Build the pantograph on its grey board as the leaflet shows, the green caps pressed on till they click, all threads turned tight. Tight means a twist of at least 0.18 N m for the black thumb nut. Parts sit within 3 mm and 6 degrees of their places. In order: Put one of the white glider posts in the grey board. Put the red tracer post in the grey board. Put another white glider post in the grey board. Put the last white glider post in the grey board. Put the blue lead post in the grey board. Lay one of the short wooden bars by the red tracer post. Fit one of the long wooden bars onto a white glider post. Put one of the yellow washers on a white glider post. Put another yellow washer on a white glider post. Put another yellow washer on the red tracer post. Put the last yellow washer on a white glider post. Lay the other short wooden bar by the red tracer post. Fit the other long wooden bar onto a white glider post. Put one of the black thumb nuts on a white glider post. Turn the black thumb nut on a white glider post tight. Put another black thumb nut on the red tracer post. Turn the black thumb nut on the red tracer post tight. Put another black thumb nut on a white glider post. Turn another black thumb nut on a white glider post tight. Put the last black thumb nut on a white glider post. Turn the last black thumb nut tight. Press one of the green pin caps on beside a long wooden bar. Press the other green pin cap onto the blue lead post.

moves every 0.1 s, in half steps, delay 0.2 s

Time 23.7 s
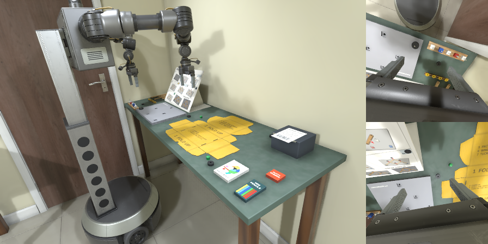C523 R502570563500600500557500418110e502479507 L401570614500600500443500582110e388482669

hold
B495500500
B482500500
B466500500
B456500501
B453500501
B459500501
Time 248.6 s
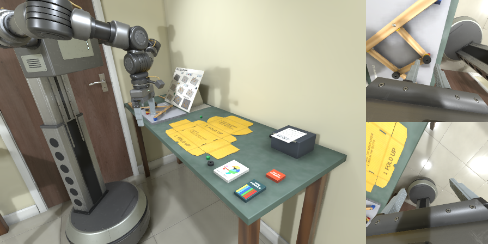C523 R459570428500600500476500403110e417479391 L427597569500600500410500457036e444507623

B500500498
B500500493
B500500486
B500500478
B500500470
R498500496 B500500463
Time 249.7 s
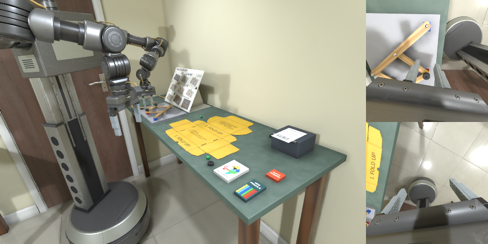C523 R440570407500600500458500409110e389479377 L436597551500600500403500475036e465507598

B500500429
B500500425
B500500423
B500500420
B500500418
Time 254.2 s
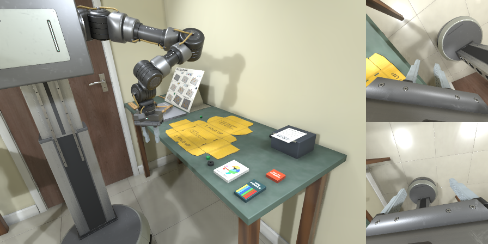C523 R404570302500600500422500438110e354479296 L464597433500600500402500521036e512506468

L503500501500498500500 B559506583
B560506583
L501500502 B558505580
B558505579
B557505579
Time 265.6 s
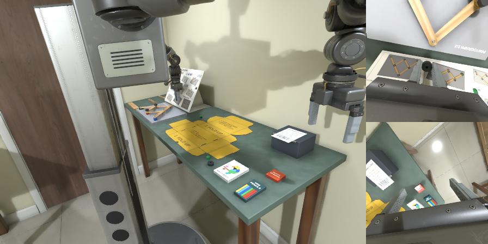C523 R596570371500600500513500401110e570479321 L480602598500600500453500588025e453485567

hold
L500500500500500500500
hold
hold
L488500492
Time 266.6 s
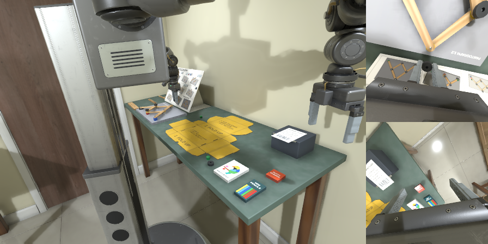C523 R596570372500600500513500401110e570479321 L474602595500600500452500588025e449481567

L490500493
hold
L500500500500498500500
hold
hold
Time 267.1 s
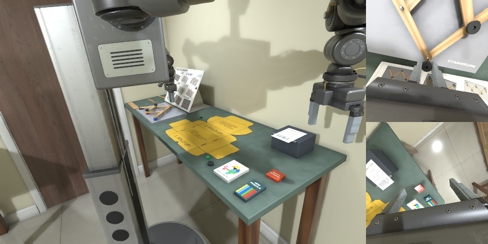C523 R596570372500600500513500401110e570479321 L470602592500600500452500588025e447480566

hold
L498502499
L495504497
L493506497
L493506497
L494506495
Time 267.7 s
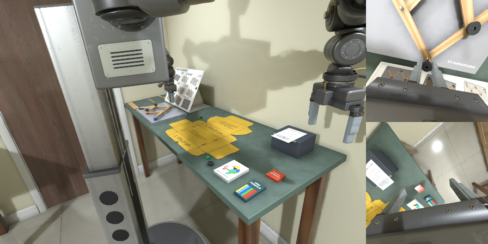C523 R596570371500600500513500401110e570479321 L470603592500600500451500587025e447480566

L494506495
L495506497
L498508499
L500510500
L500510500500506500500
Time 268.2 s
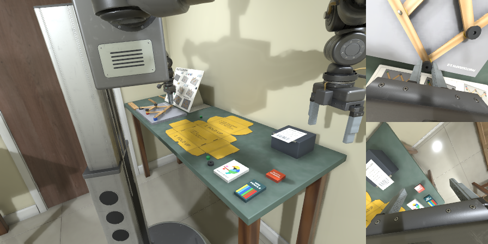C523 R596570371500600500513500401110e570479321 L468605591500600500451500587025e448481567

L500506500500542500500
L500502500500582500500
L498500499500602500500
L498500499500606500500
L498500499500606500500
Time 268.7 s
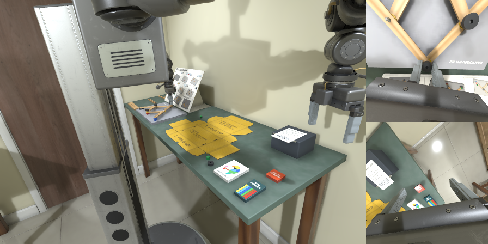C523 R596570371500600500513500401110e570479321 L468606592500600500488500599025e449482567

L501500498500606500500
L501500498500604500500
L501500498500604500500
L499500497500606500500
L499500497500606500500
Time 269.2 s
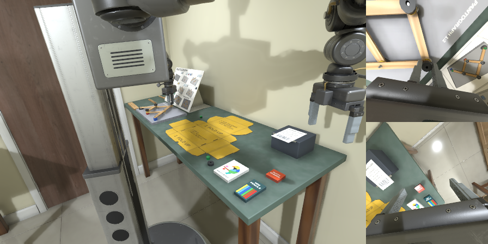C523 R596570372500600500513500401110e570479321 L468606592500600500575500566025e449481567

L498500499500606500500
L498500499499606502500
L498500499499606502500
L499500497500606500500
L498500499500604500500
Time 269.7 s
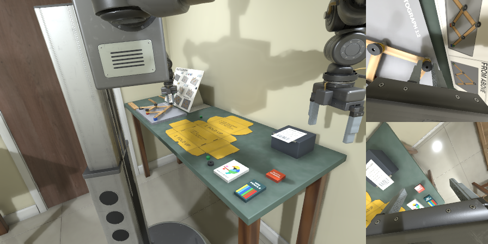C523 R596570371500600500513500401110e570479321 L468606592500600500597500475025e449481567

L498500499499606502500
L498500499499606502500
L498500499500606500500
L498500499500606500500
L498500499499606502500
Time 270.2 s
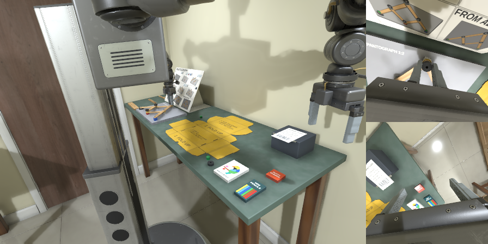C523 R596570371500600500513500401110e570479321 L468606592500600501535501406025e449481567

L498500499499606502500
L498500499499606502500
L498500499500606500500
L498500499500600500510
L498500499500566500508
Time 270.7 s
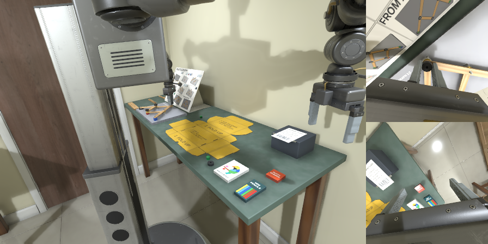C523 R596570371500600500513500401110e570479321 L468606592500600501442500418025e450481567

L500500500499532502500
hold
L503500499500502500500
L501500498
hold
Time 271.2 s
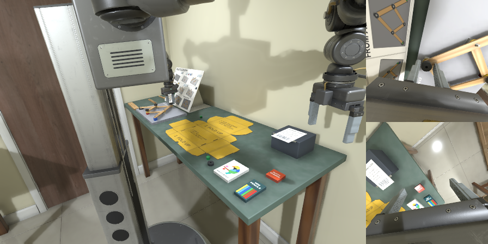C523 R596570372500600500513500401110e570479322 L468606592500600500414500448033e450481567

hold
hold
L500500500500456500500
L500500500500414500500
L500500500500396500500
L500498500500394500500
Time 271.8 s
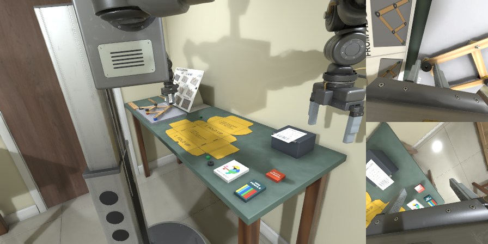C523 R596570372500600500513500401110e570479321 L468607591500600500427500432033e450481567

L500498500500394500500
L500500500500392500500
L500500500500394500500
L500500500500394500500
L498500499500394500500
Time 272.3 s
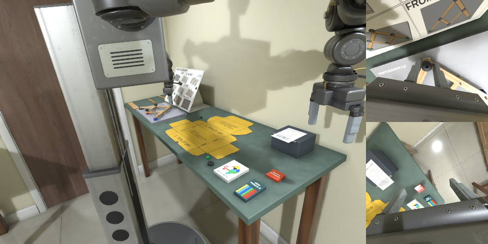C523 R596570371500600500513500401110e570479321 L468607592500600500515500401033e450481567

L498500499500394500500
L500500500500394500500
L500498500500394500500
L501500498500392500500
L501500498500394500500
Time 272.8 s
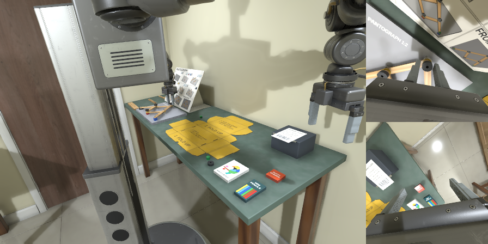C523 R596570371500600500513500401110e570479321 L468607592500600500590500456033e450481567

L500500500500394500500
L500498500500394500500
L500498500500394500500
L500500500500394500500
L500500500500394500500
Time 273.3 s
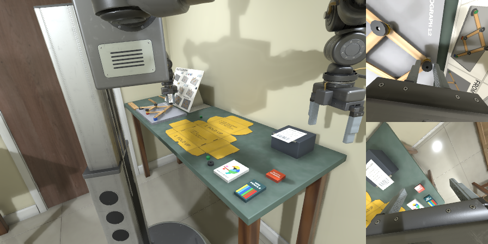C523 R596570371500600500513500401110e570479321 L468606591500600500586500550033e450481567

L498500499500394500500
L498500499500396500500
L500500500500394500500
L501498498500394500500
L501498498500400500467
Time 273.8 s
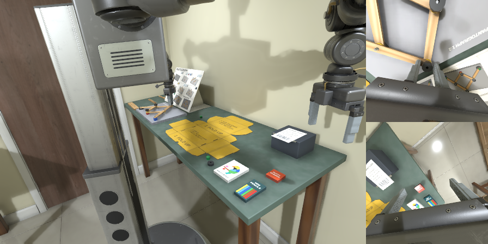C523 R596570371500600500513500401110e570479321 L468607591500600500508500600033e450481567

L500500500500432500500
L499500502500468500500
L500500500
hold
hold
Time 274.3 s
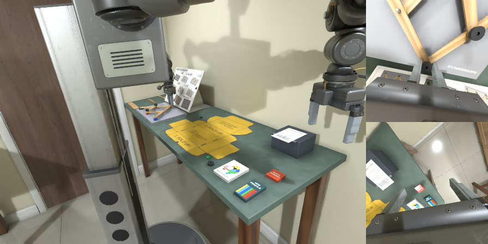C523 R596570371500600500513500401110e570479321 L468606591500600500448500586025e450481567

hold
hold
L500500500500544500500
L500500500500586500500
L500500500500604500500
L500500500500608500500
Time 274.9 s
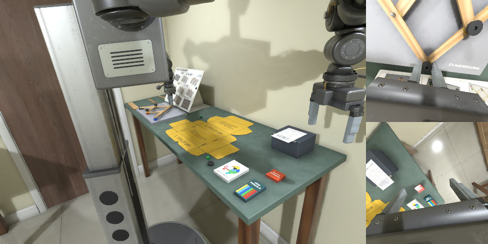C523 R596570371500600500513500401110e570479321 L468606591500600500476500597025e450481567

L501500498500608500500
L501500498500608500500
L501500498500608500500
L501500498500606500500
L501500498500608500500
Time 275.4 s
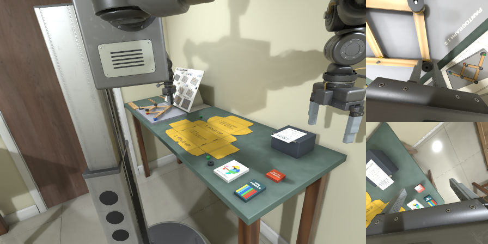C523 R596570372500600500513500401110e570479321 L468606592500600500567500574025e450481567

L501500498498608499500
L499500497498606499500
L499500497500608500500
L499500497500608500500
L499500497499606502500
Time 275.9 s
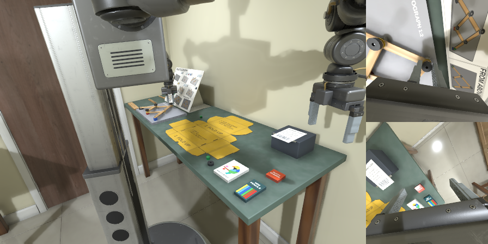C523 R596570372500600500513500401110e570479321 L468607592500600501599500485025e450481567

L499500497499606502500
L499500497499608502500
L499500497498608499500
L498500499498606499500
L498500499500608500500
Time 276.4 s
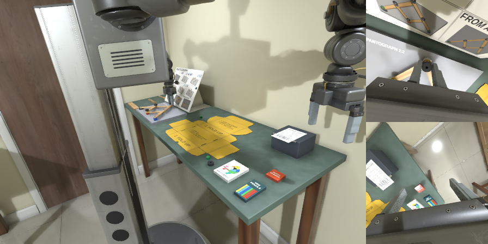C523 R596570371500600500513500401110e570479321 L468607592500600501543501410025e450481567

L498500499499608502500
L498500499499608502500
L498500499500606500500
L498500499500606500500
L498500499500600500510
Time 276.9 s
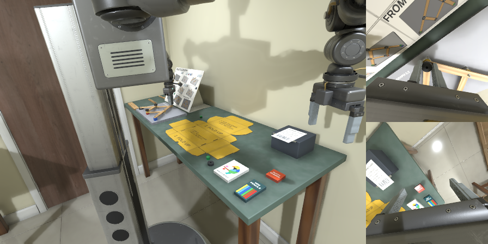C523 R596570371500600500513500401110e570479321 L468607592500600500448500414025e450481567

L498500499499568502508
L498500499499532502500
L500500500500510500500
hold
hold
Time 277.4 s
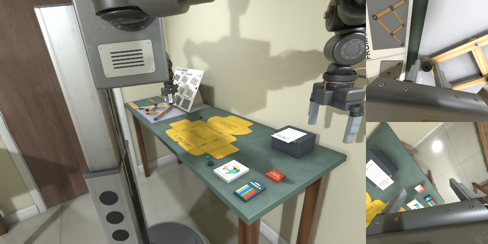C523 R596570372500600500513500401110e570479321 L468607591500600500413500451035e451481567

L500498500
hold
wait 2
L500500500500458500500
L500500500500414500500
L500500500500394500500
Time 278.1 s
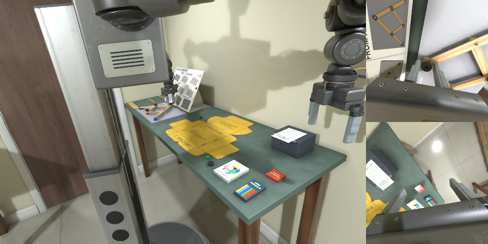C523 R596570372500600500513500401110e570479321 L468607591500600500414500448033e451481567

L500500500500392500500
L498500499500394500500
L498500499500394500500
L501498498500394500500
L501498498500394500500
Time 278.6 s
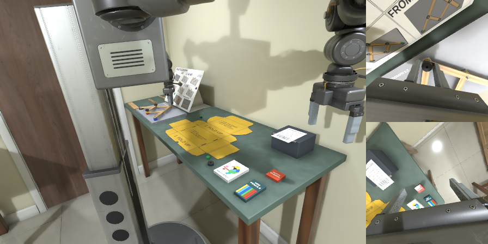C523 R596570371500600500513500401110e570479321 L468607591500600500492500400033e451481567

L500500500500394500500
L500500500500394500500
L500500500500394500500
L500500500500394500500
L500500500500394500500
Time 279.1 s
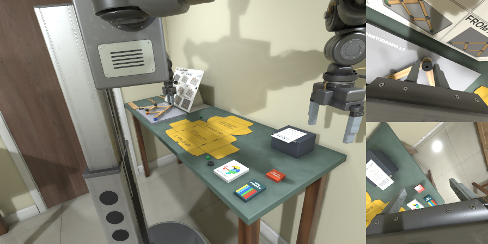C523 R596570371500600500513500401110e570479321 L468607591500600500578500437033e450481567

L501500498500394500500
L500498500500394500500
L500498500500394500500
L500500500500394500500
L500500500500394500500
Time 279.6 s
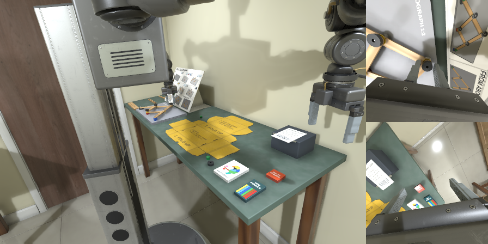C523 R596570371500600500513500401110e570479321 L468607592500600500596500529033e450481567

L498500499500394500500
L498500499500392500500
L500500500500394500500
L500500500500394500500
L500500500500394500500
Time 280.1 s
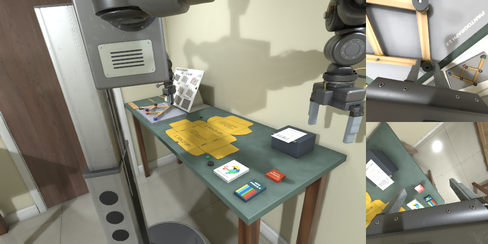C523 R596570371500600500513500401110e570479321 L468607591500600500529500596033e450481567

L501498498500400500467
L500498500500432500500
L500500500500468500500
L500500500
hold
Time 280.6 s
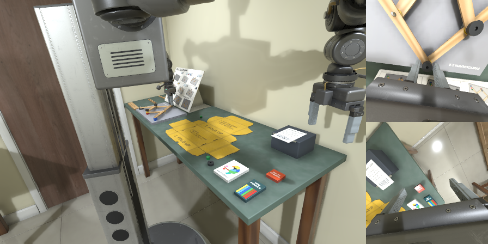C523 R596570371500600500513500401110e570479321 L468607592500600500453500588025e450481567

hold
hold
hold
L500500500500542500500
L500500500500586500500
L500500500500606500500
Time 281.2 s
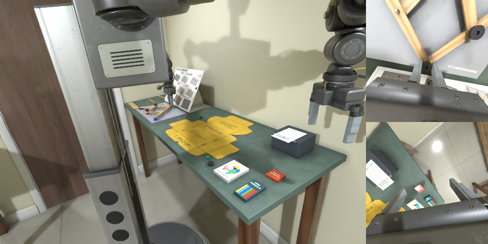C523 R596570371500600500513500401110e570479321 L468607591500600500461500592025e450481567

L500500500500606500500
L501500498500606500500
L501500498500606500500
L501500498500606500500
L501500498498606499500
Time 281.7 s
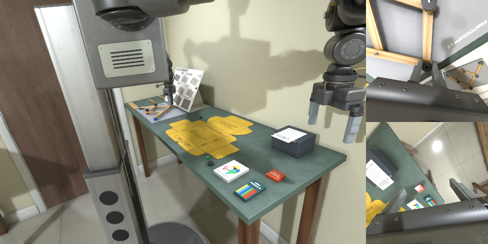C523 R596570372500600500513500401110e570479321 L468607592500600500554500584025e451481567

L499500497498606499500
L499500497500608500500
L499500497500606500500
L499500497500606500500
L499500497499608502500
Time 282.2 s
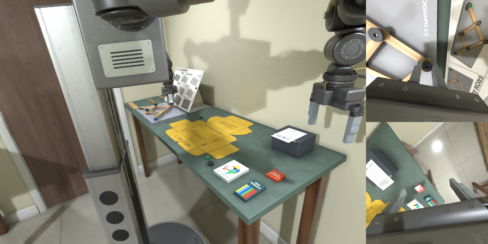C523 R596570372500600500513500401110e570479321 L468607592500600500600500503025e451481567

L499500497499608502500
L499500497498606499500
L499500497498606499500
L499500497500606500500
L498500499499606502500
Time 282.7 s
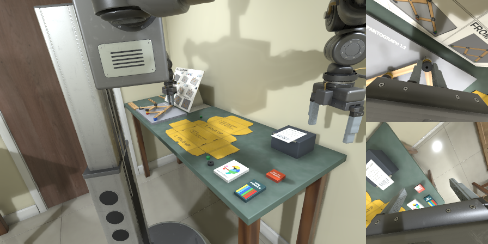C523 R596570372500600500513500401110e570479321 L468607592500600500559500419025e451481567

L498500499499608502500
L498500499500606500500
L498500499500606500500
L498500499499606502500
L498500499499606502500
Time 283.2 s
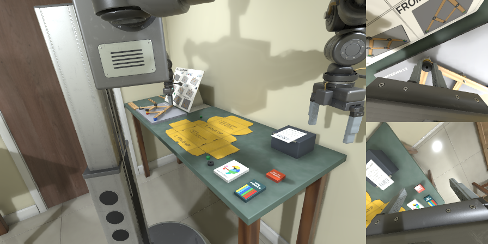C523 R596570371500600500513500401110e570479321 L468607591500600501465501406025e451481567

L498500499500600500510
L498500499500568500508
L500500500500532500500
hold
hold
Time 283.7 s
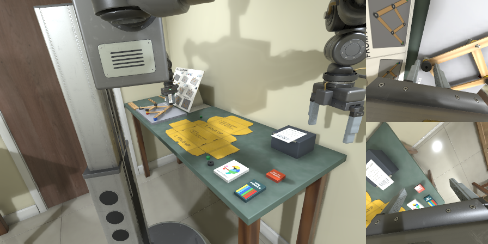C523 R596570371500600500513500401110e570479321 L468607591500600500413500451033e451481567

hold
L500500500500500500500
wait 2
L500498500500456500500
L500498500500414500500
L500500500500396500500
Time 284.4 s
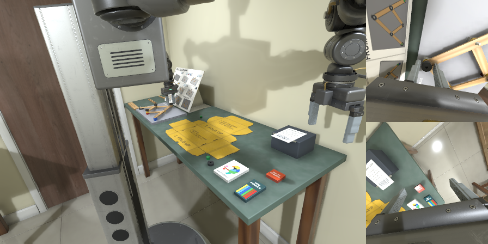C523 R596570372500600500513500401110e570479321 L468607592500600500419500441033e451481567

L501500498500394500500
L501500498500394500500
L500500500500394500500
L500500500500394500500
L500500500500394500500
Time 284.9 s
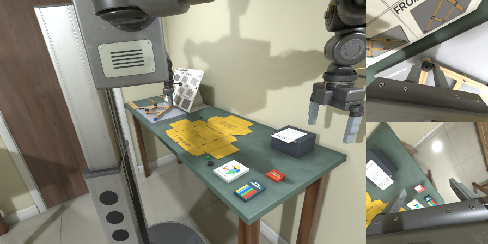C523 R596570371500600500513500401110e570479321 L468607591500600500502500400033e451481567

L498498499500394500500
L498498499500394500500
L500500500500394500500
L500500500500394500500
L500500500500394500500
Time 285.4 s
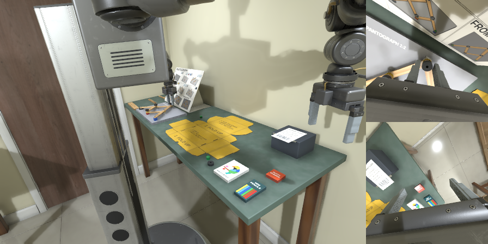C523 R596570371500600500513500401110e570479321 L468607592500600500584500445033e451481567

L500500500500394500500
L500500500500392500500
L501500498500394500500
L501498498500394500500
L500498500500394500500
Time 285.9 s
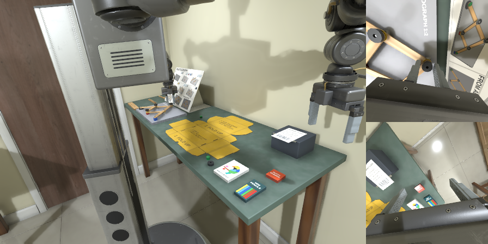C523 R596570371500600500513500401110e570479321 L468607591500600500592500539033e451481567

L500500500500394500500
L500500500500394500500
L500500500500394500500
L498500499500394500500
L498500499500394500500
